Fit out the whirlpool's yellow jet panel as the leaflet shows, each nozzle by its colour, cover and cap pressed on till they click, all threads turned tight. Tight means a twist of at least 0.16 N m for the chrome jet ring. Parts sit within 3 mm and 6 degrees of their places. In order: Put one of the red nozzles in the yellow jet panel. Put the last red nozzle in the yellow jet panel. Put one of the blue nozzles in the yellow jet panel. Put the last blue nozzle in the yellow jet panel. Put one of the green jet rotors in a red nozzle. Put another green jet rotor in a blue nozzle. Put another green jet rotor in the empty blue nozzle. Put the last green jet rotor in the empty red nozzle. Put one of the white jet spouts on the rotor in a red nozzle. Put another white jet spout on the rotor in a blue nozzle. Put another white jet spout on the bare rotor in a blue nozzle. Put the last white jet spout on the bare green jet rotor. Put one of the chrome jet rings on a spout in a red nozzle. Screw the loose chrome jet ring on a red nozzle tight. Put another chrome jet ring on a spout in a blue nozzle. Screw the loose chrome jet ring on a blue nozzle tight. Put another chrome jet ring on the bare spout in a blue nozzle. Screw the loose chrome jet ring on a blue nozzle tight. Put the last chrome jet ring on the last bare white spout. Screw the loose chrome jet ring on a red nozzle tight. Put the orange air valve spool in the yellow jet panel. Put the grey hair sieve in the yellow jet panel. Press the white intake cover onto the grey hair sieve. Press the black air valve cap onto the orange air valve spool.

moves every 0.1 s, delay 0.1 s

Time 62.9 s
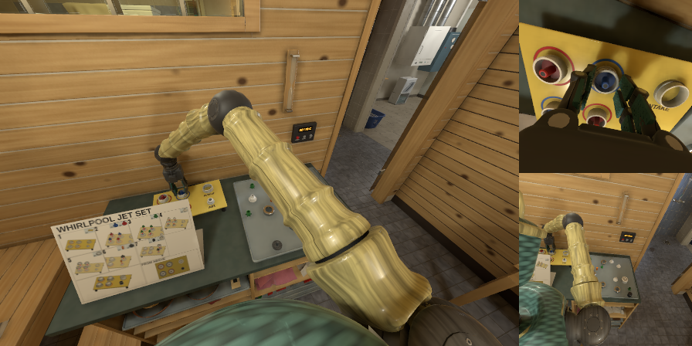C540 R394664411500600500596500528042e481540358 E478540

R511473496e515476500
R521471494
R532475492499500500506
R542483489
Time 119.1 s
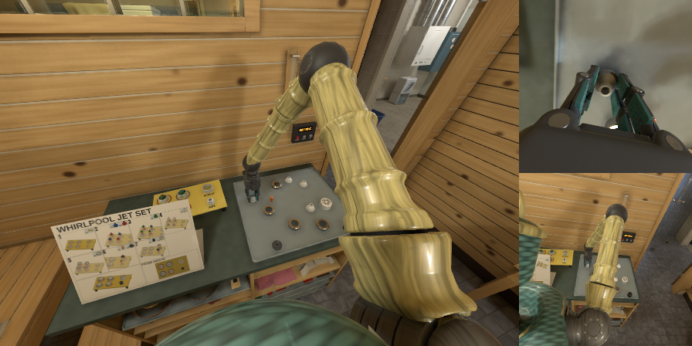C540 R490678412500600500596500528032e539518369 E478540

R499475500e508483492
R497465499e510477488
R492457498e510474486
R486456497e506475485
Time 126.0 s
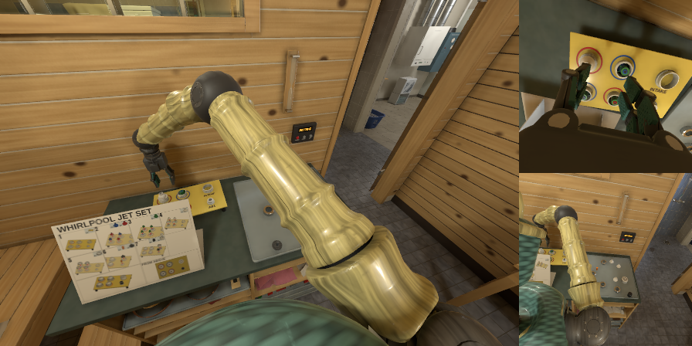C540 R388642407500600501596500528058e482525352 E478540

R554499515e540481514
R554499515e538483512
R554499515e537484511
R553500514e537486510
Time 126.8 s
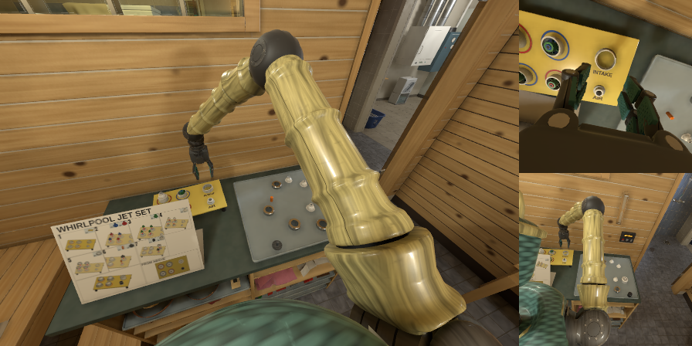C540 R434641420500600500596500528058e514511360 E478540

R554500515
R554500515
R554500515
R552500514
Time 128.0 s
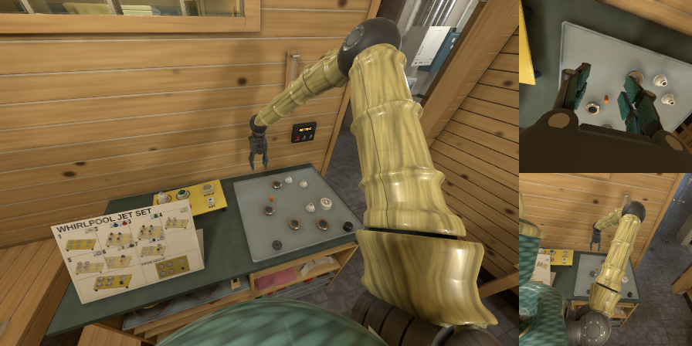C540 R501641439500600500596500528058e561509364 E478540

R552501515e535507498
R552503514e535510499
R550509514e531513500
R547516514
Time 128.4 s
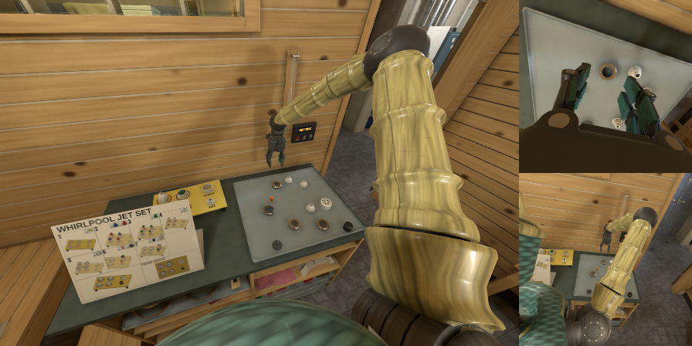C540 R527643446500600500596500528058e579513363 E478540

R540526511
R532533509
R522537506
R514536504
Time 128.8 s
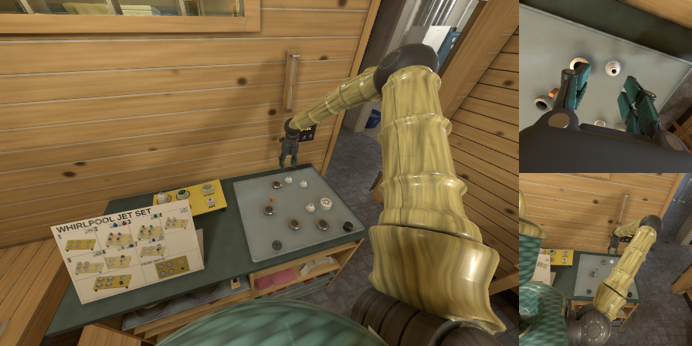C540 R543655451500600500596500528058e585523366 E478540

R507528501e502518507
R503517500
R501507500
hold
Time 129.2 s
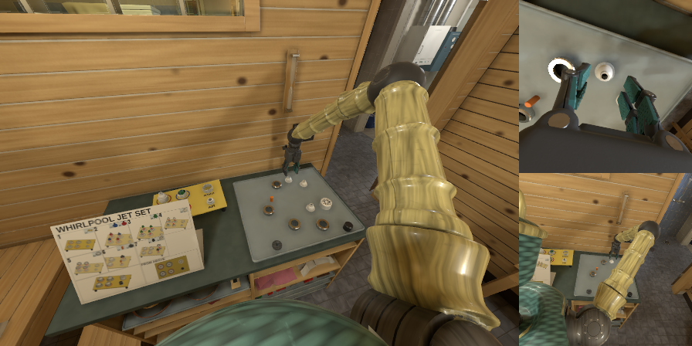C540 R546665451500600500596500528058e585528368 E478540

hold
hold
hold
R499499499
R498498499
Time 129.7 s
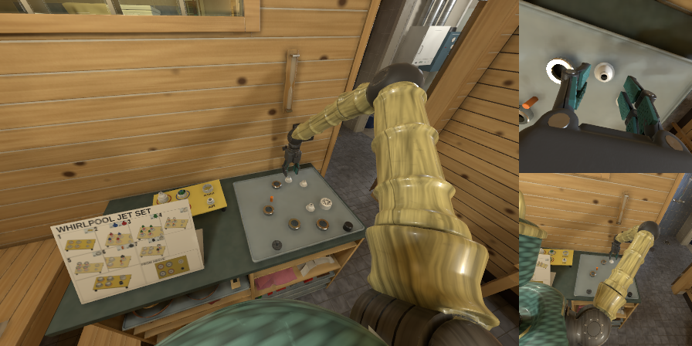C540 R546665452500600500596500528058e585528369 E478540

hold
R499499499
hold
hold
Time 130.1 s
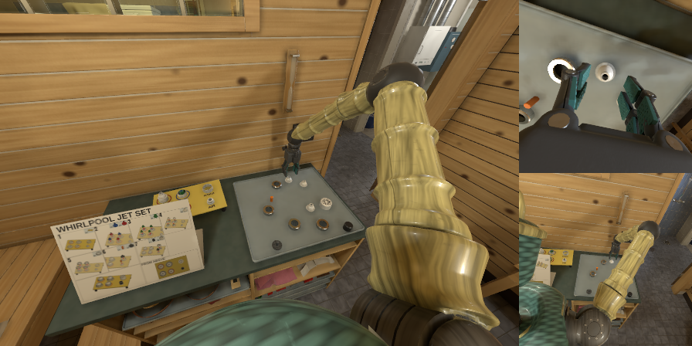C540 R546665451500600500596500528058e585528369 E478540

R500504500
R499510499
R499518499
R499523500
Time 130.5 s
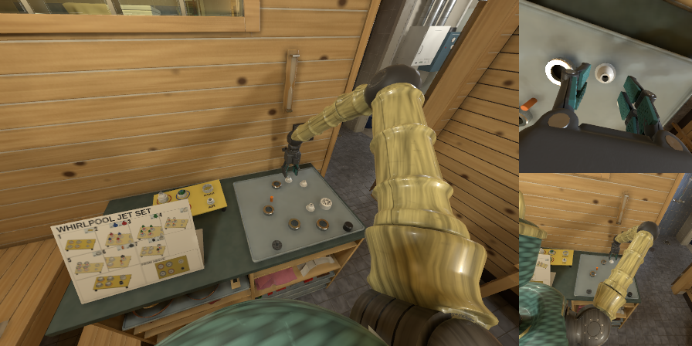C540 R546669451500600500596500528058e584530370 E478540

R499523500
R499519500
R499512499
R499506499
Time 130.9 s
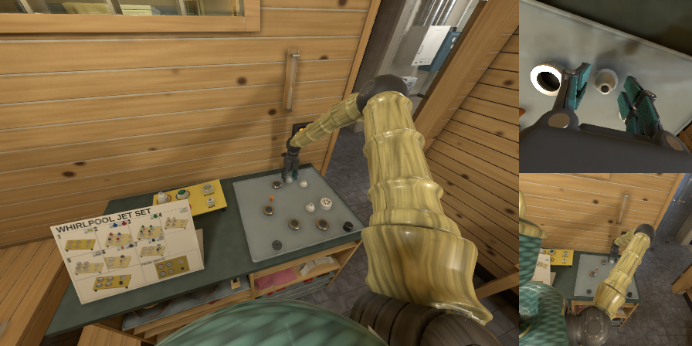C540 R545678451500600500596500528058e582536372 E478540

hold
hold
R500499500500500500460
R500499500500500500460
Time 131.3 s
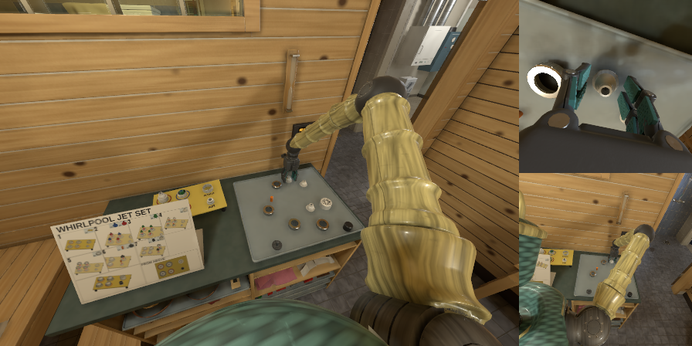C540 R545678451500600500596500528058e582536372 E478540

R500499500500500500460
R499499499500500500460
R499500499500500500490
R499500500500500500490
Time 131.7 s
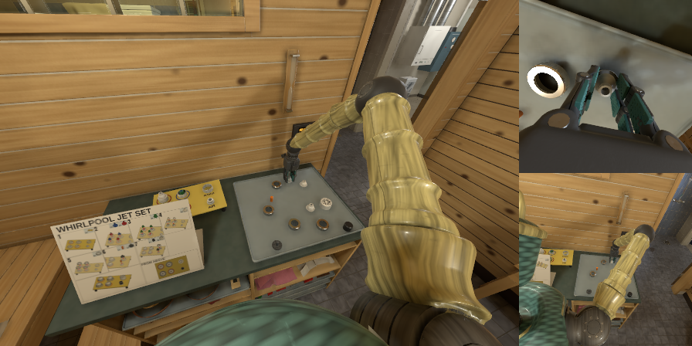C540 R545678451500600500596500528032e582536372 E478540

R500500500500500500490
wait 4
R500493499
R499485499
R498472499e506484493
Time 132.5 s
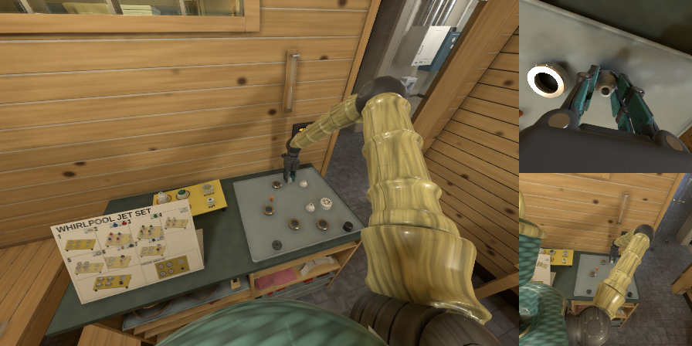C540 R546677451500600500596500528032e582534371 E478540

R495462497e507478490
R490454495e504471487
R483454492e498470487
R473460488e491471489
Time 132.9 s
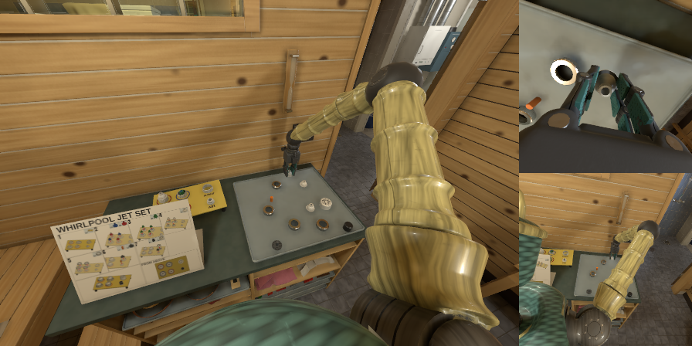C540 R543660450500600500596500528032e584523366 E478540

R464469484e484474492
R456480481e477479495
R451488479e472483498
R449494477e469487500
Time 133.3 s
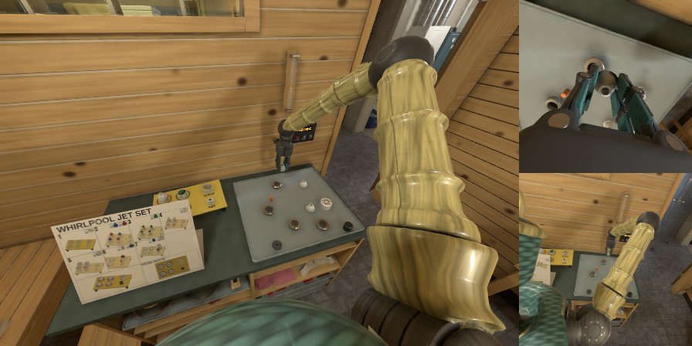C540 R527649443500600500596500528032e575513364 E478540

R447497477e467489500
R448499476e465491500
R447499477e464492500
R447499477e464493499
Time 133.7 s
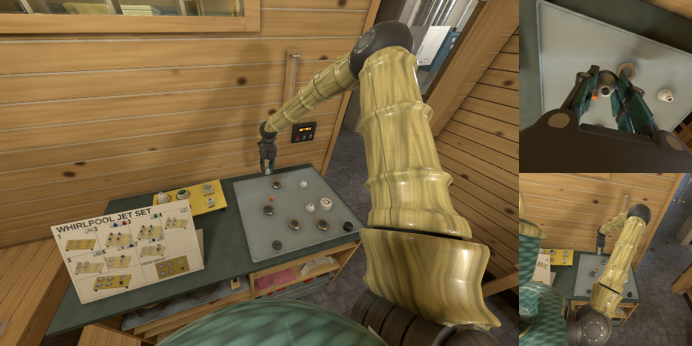C540 R504648433500600500596500528032e559508364 E478540

R448500477e463494498
R448500476e463495497
R447499476e463496497
R448499477500500500500e463498496
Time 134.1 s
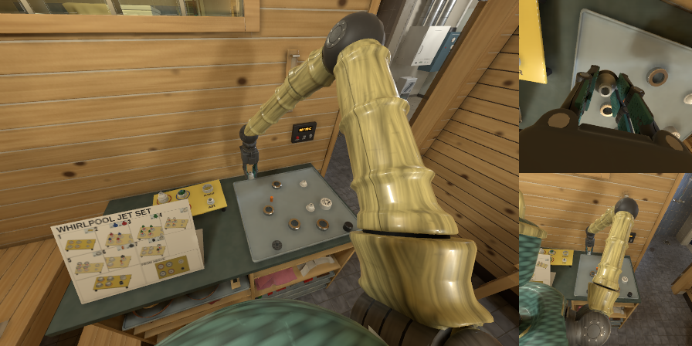C540 R482648423500600500596500528032e543506362 E478540

R447499477e462499495
R447500477e461500494
R447499477e462500494
R448500476e462501493
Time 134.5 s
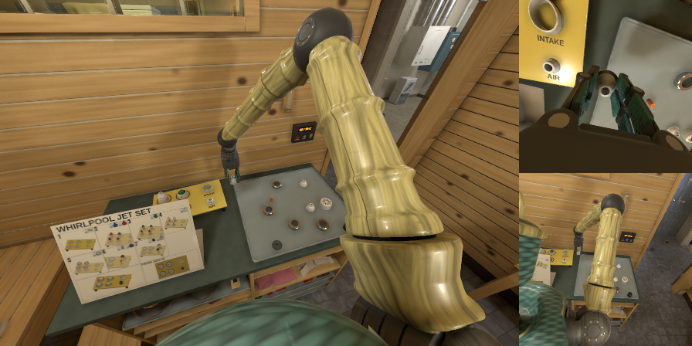C540 R462648415500600500596500528032e530505361 E478540

R448499476e462502492
R448500477e462504491
R447499477e462506490
R447500477e463507489
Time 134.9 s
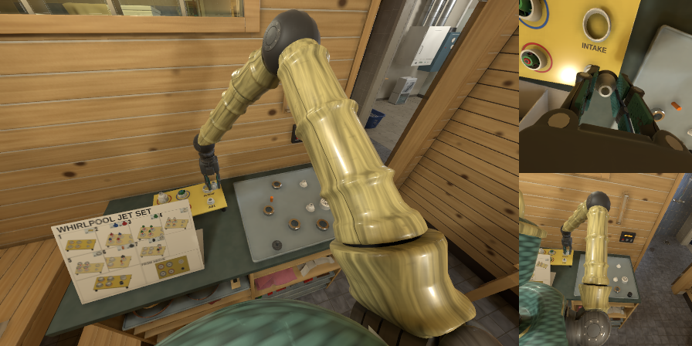C540 R436648403500600500596500528032e509507356 E478540

R447499477e463507489
R448499477e463508488
R448500477e464510487
R448501477e464512487
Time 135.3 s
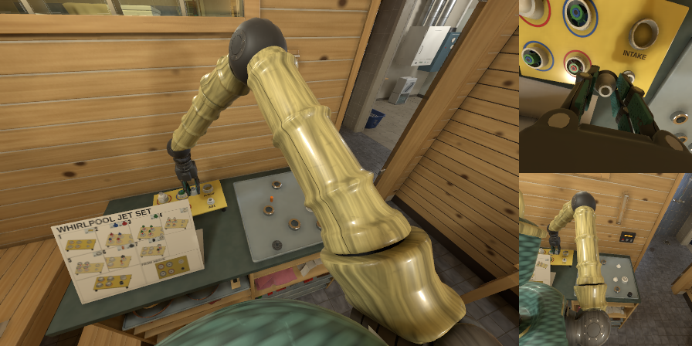C540 R414648393500600500596500528032e493511351 E478540

R448500477e465513487
R451503479e466515487
R455509480e467519488
R463514484e472520491
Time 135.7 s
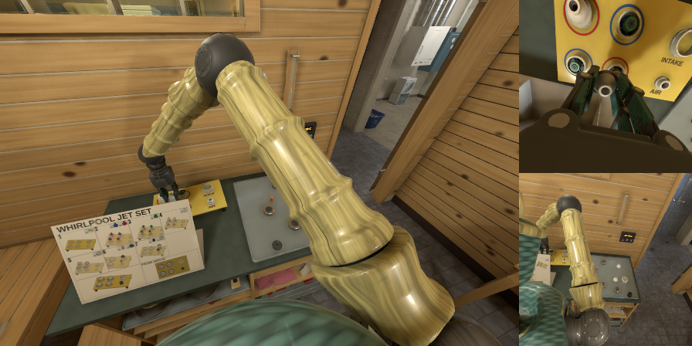C540 R392649384500600500596500528032e478518345 E478540

R472517488e478520495
R483516493
R491512496
R497506498
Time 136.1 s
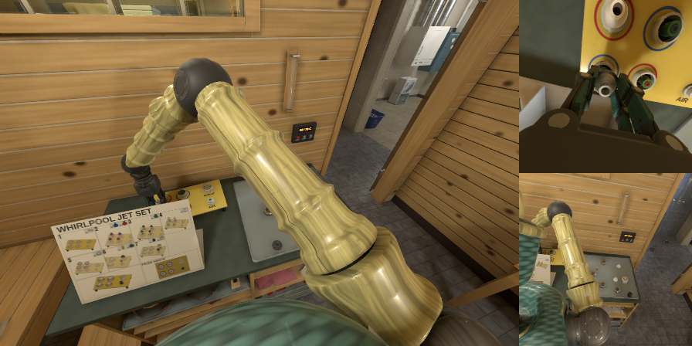C540 R381656379500600500596500528032e471525343 E478540

R499501499500500500500
hold
hold
hold
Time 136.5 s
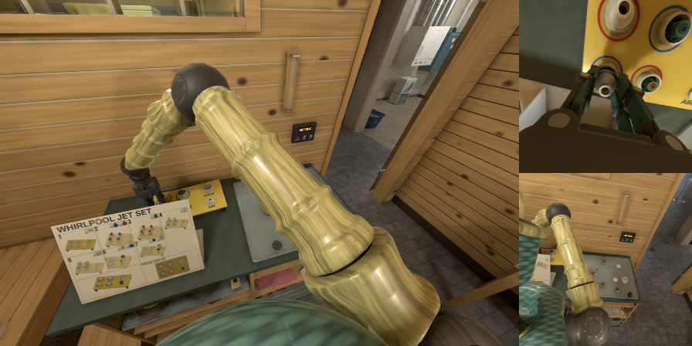C540 R381657379500600500596500528032e470525343 E478540

hold
R501500501
hold
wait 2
R500502500
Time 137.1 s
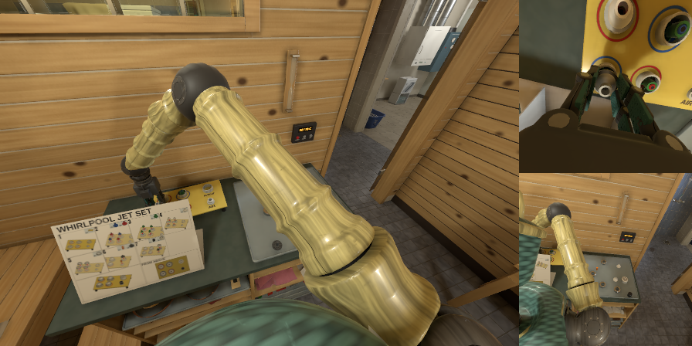C540 R381657379500600500596500528032e470525343 E478540

R500504500
R500507500
R500509500
R501510500
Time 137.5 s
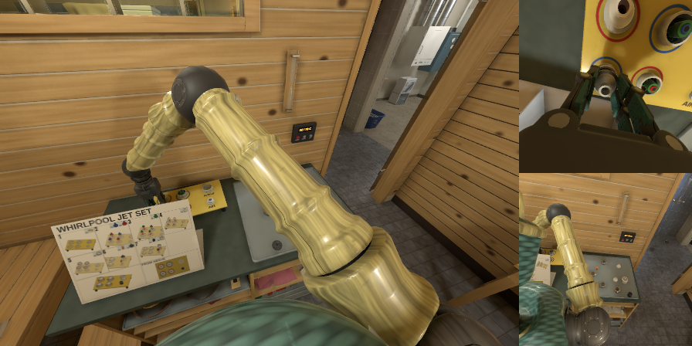C540 R381660379500600500596500528032e470527344 E478540

R500510500
R500509500
R500507500
R500505500
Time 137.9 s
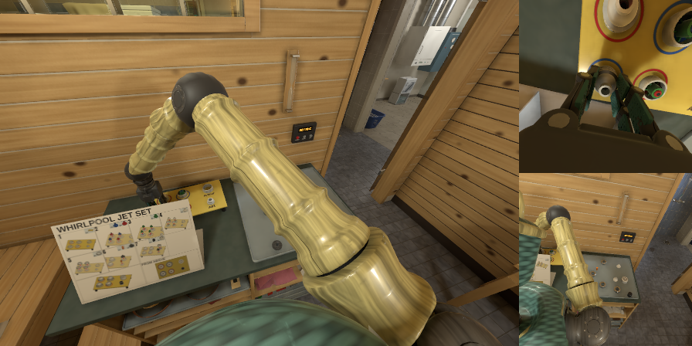C540 R381664379500600500596500528032e469529344 E478540

hold
hold
R500501499
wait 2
R500501500500500500526
hold
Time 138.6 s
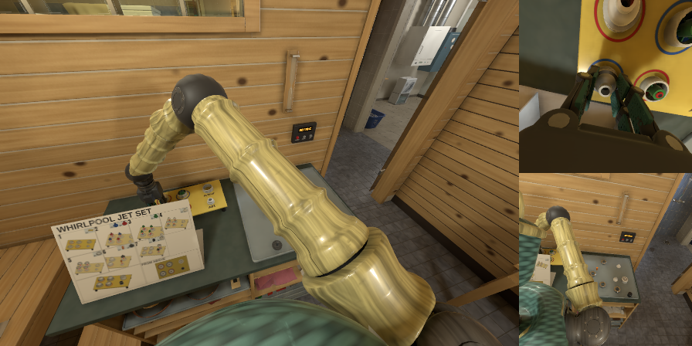C540 R381664379500600500596500528032e468530344 E478540

hold
hold
hold
hold
hold
